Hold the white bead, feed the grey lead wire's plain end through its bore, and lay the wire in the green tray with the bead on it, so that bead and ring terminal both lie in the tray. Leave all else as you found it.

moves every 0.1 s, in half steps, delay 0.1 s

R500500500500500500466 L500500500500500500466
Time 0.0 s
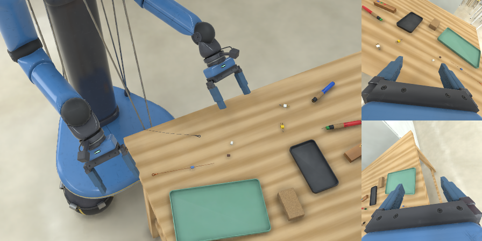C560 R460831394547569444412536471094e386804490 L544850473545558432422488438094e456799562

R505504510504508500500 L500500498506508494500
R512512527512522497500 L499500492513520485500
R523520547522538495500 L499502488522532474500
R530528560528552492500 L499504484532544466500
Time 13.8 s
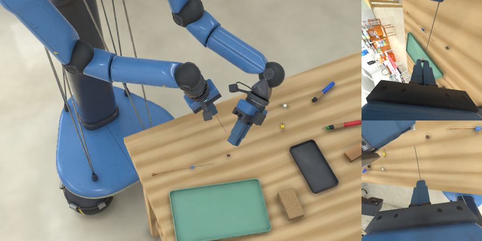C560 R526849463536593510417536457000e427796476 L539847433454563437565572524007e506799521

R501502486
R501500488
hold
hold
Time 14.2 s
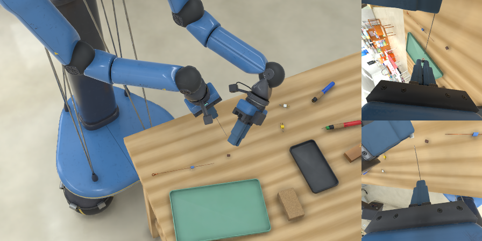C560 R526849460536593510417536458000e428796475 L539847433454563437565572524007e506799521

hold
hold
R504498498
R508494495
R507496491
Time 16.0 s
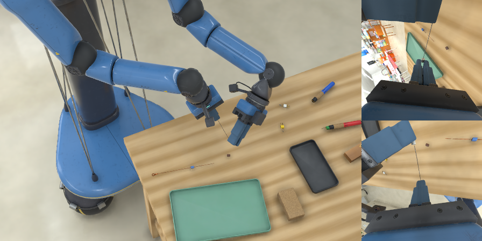C560 R528849458536593510417536457000e430795474 L539847433454563437565572524007e506799521

R502498500
hold
R502498498
R502500496
R502500494
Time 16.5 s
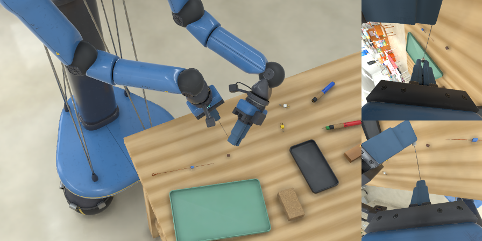C560 R528849458536593510417536457000e430795474 L539847433454563437565572524007e506799521

R503498492
R505498490
R505498488
R507498484
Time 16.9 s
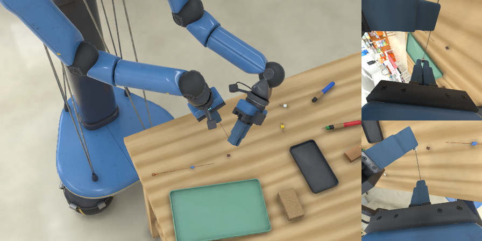C560 R529849456536593510417536457000e431794473 L539847433454563437565572524007e506799521

R512496473
R516496463
R517496461
R516498467
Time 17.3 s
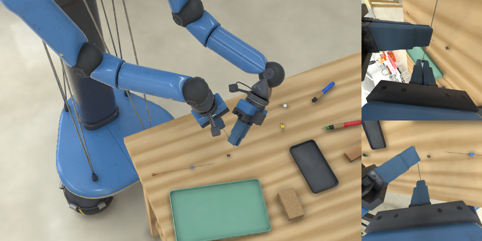C560 R532848449536593510417536458000e435791470 L539847433454563437565572524007e506799521

R509498479
hold
hold
hold
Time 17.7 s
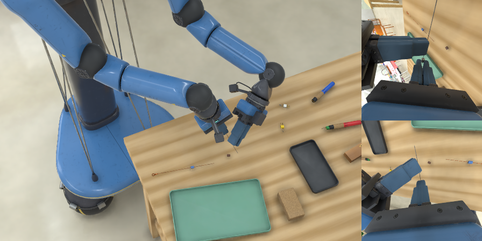C560 R533848445536593510417536458000e438789467 L539847433454563437565572524007e506799521

hold
hold
hold
L500500500500500500519
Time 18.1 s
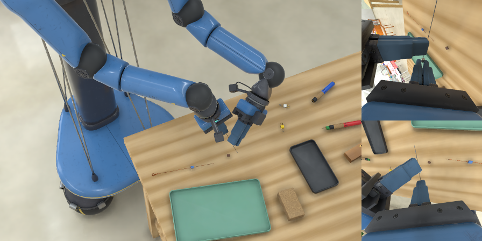C560 R533848445536593510417536457000e438789467 L539847433454563437565572524007e506799521

hold
hold
hold
L500498500
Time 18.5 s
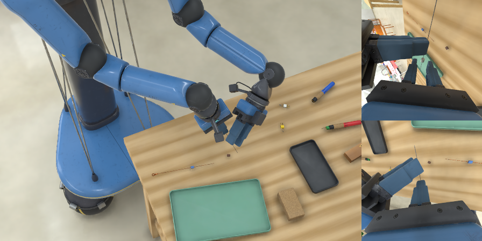C560 R533848445536593510417536457000e438789467 L539847433454563437565572524026e506799521

L504494502
L512488503
L520478507
R500498500 L527470508
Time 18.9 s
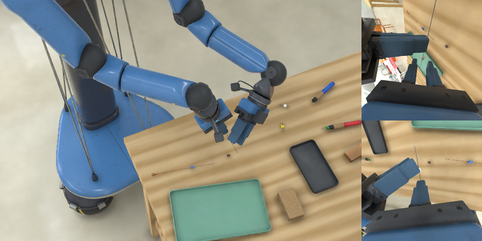C560 R533848445536593510417536457000e438789467 L541845433454563437565572524026e507799521

R499496488498510500500 L528464506
R498490470498522500500 L526456502
R495486452498536500500 L526438494
R494480436498548500500 L525416486
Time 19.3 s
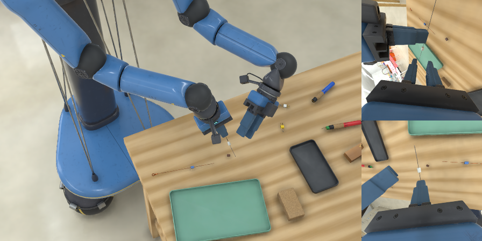C560 R533846441536593505413536467000e437789467 L547836434454563437565572524026e510797520

R493480426496554500500 L523406484
R493478424496556500500 L521406483
R491478426496558502500 L517422485
R489478427496558502500 L511442489
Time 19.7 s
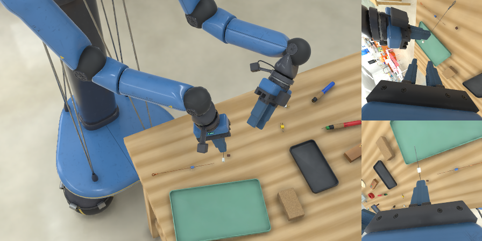C560 R531842425535593488407535505000e438788464 L552816431454563437565572524026e516794516

R489478427496556500500 L506468496
R489478427496556500500 L502488498
R489476425496558500500
R487476427496558500500
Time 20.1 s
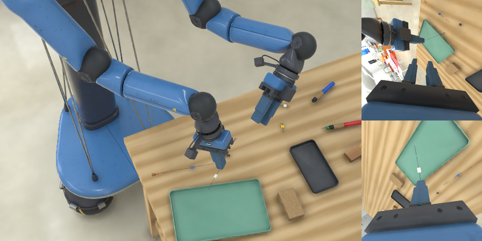C560 R529837408525593472417535543000e442784460 L554810430454563437565572524026e519792514

R487478431496556500500
R489480433498552500500
R490482445498542500500
R493486462498532502500
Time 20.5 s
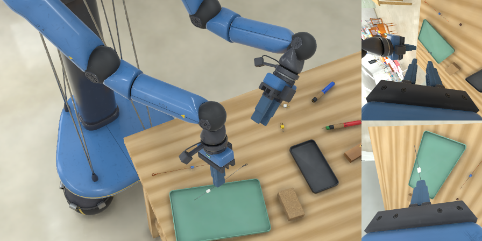C560 R527833393511592463441536572000e449776453 L554810430454563437565572524026e519792514

R495492480498518502500
hold
hold
R500498500
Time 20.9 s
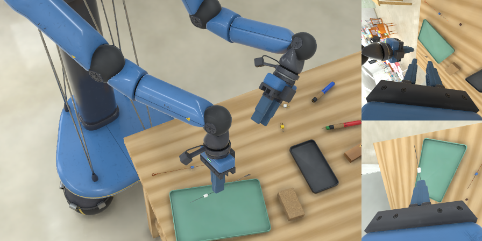C560 R526831389506592461449536578000e452770450 L554810430454563437565572524026e519792514

hold
hold
R500504500 L500502500
R500514502e498516500 L500514500e500514500
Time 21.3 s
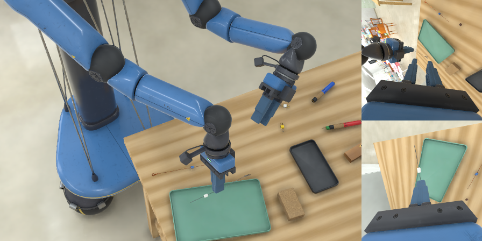C560 R526831389506592461449537578000e452770450 L554810430454563437565572524026e519792514

R500528502e498534500 L500530500e500532500
R500542500e500544500 L500542500e500542500
R500552498e500542500 L500550500e498544502
R500550500e500540500 L500550500e498542502
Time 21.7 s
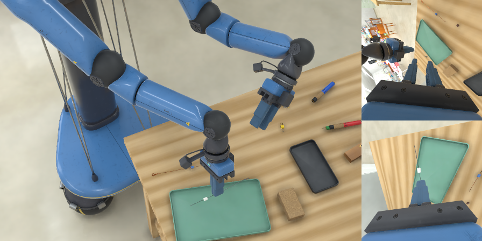C560 R526839389506592461449537578000e452776450 L554818430454563437565572524026e519798514

R500540500e500540500 L500542500e500540500
R500538500e500542500 L500538500e500540500
R498542500e500542500 L498540502e500542500
R500540500e498542500 L498538502e500540500
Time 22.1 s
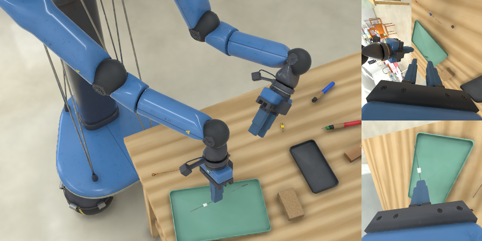C560 R526849389506592461449537578000e453785450 L554828430454563437565572524026e519807514

R500538500e500542500 L500538500e500540500
R500532500e498544500 L500534500e502540498
R500520502e498538502 L500522500e502532498
hold
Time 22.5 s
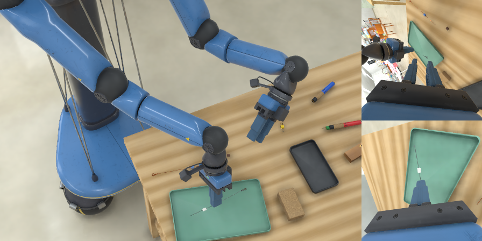C560 R526857389506592461449537578000e452795450 L554836430454563437565572524026e519816514

R500500500
R498500500
hold
hold
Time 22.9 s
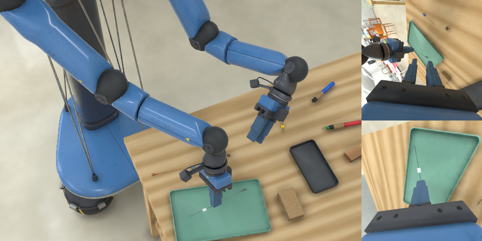C560 R526857389506592461449537578000e452797450 L554836430454563437565572524026e519818514

hold
R502520500505500492500
R502538502509500483500
R500544502511500481500
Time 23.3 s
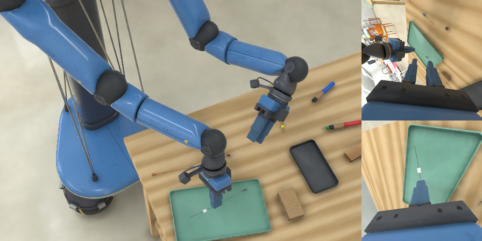C560 R526861389510592463451537579000e452797450 L554836430454563437565572524026e519818514

R500542500509500483500
R500536500505500490500
R500528502
hold
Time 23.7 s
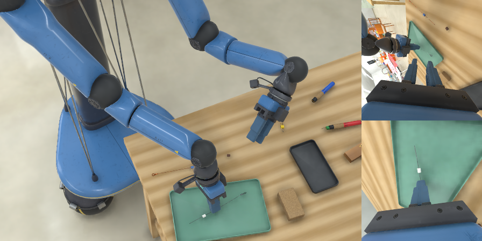C560 R526870389519593468454537581000e448800449 L554836430454563437565572524026e519818514

R500502500
hold
hold
R500500500500500500513
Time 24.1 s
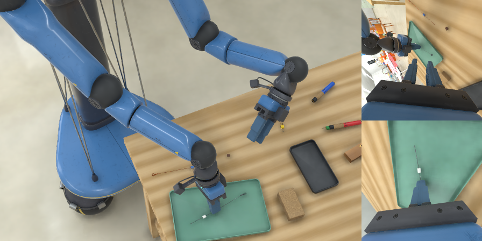C560 R526870389519593468454537581000e448800449 L554836430454563437565572524026e519818514

hold
hold
hold
hold
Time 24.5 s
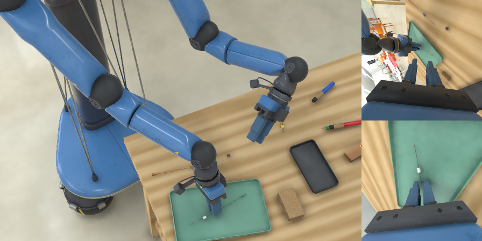C560 R526870389519593468454537581013e448800449 L554836430454563437565572524026e519818514

R498484502
R496462504500500500540
R495440510500500500540
R489422519500500500533
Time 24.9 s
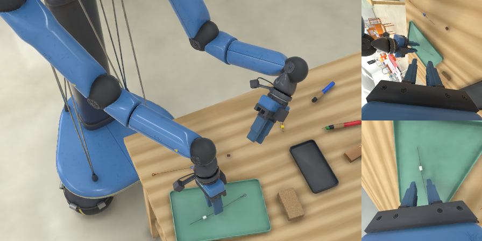C560 R526865390519593468454537581034e447802450 L554836430454563437565572524026e519818514

R487422521
R487440519
R493464511
R496486502
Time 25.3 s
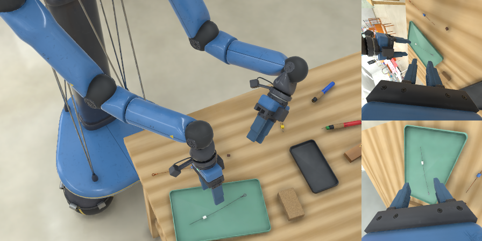C560 R523850394520593468454537581060e444806453 L554836430454563437565572524026e519818514

hold
R500500500
hold
hold
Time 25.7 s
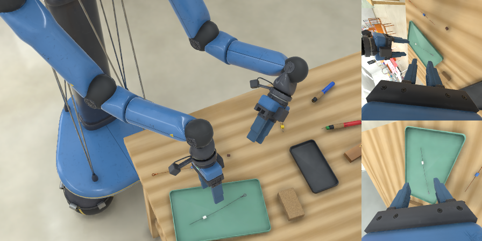C560 R523849394519593468454537581060e444806453 L554836430454563437565572524026e519818514

hold
hold
hold
hold
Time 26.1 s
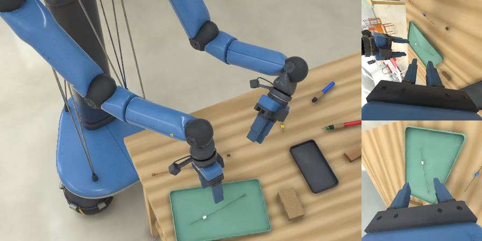C560 R523849394519593468454537581060e444806453 L554836430454563437565572524026e519818514

hold
hold
hold
hold
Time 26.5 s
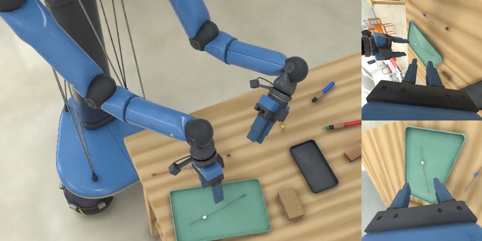C560 R523849394519593468454537581060e444806453 L554836430454563437565572524026e519818514

done
